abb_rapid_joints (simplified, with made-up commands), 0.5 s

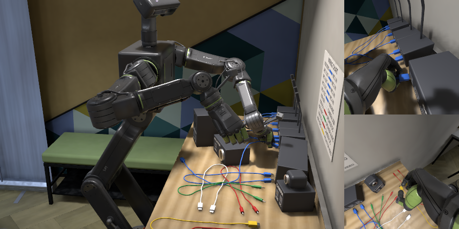R joints 123 96 -110 125 -109 74 -83, 417 -395 290, 30 47 -83, 59 -77 -22, 5, tips 18 32 106, 18 62 107, 7 43 74, -10 41 66, -21 39 59. L joints 80 7 -119 73 -124 92 -4, 551 121 32, 43 2 -90, 0 -100 -3, 0, tips 9 -51 100, 21 -41 102, 7 -45 63, -10 -42 57, -22 -42 52. Torso joints 460. Base. Camera 452 -1556 794, -20 92 -35, 98 21 0
T_ROB_R: MoveAbsJ [123.1,96.1,-110.2,125.2,-108.5,73.5,-82.8], v10, fine, tool0;
T_ROB_R: g_MoveTo 5.2;
T_ROB_R: Set_thumb [17.8,32.3,105.8];
T_ROB_R: Set_index [18.1,61.8,107.4];
T_ROB_R: Set_middle [6.7,43.2,74.1];
T_ROB_R: Set_ring [-9.6,40.5,65.6];
T_ROB_R: Set_little [-21.3,38.7,59.2];
T_ROB_L: MoveAbsJ [79.6,6.9,-118.6,73.1,-124.4,91.5,-3.5], v10, fine, tool0;
T_ROB_L: g_MoveTo 0.0;
T_ROB_L: Set_thumb [9.3,-51.0,100.3];
T_ROB_L: Set_index [21.1,-41.3,102.3];
T_ROB_L: Set_middle [6.9,-45.0,63.2];
T_ROB_L: Set_ring [-10.3,-42.4,56.6];
T_ROB_L: Set_little [-21.8,-41.6,51.5];
Set_torso [460.2];
Set_base [0.0,0.0,0.0];

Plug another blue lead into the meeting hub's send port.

T_ROB_R: MoveAbsJ [123.0,95.9,-110.4,125.0,-108.5,73.4,-82.7], v10, fine, tool0;
T_ROB_R: g_MoveTo 4.8;
T_ROB_R: Set_thumb [17.9,32.1,105.9];
T_ROB_R: Set_index [18.1,62.3,107.3];
T_ROB_R: Set_middle [6.6,43.3,74.3];
T_ROB_R: Set_ring [-9.6,40.6,65.7];
T_ROB_R: Set_little [-21.1,38.7,59.2];
T_ROB_L: MoveAbsJ [79.8,6.0,-117.5,70.2,-123.6,91.1,-5.1], v30, fine, tool0;
T_ROB_L: Set_thumb [22.3,-69.9,84.8];
T_ROB_L: Set_index [26.1,-23.3,83.9];
T_ROB_L: Set_middle [6.8,-44.5,63.3];
T_ROB_L: Set_ring [-10.3,-43.0,55.9];
T_ROB_L: Set_little [-21.6,-41.6,51.1];
Set_base [0.2,0.0,0.0];
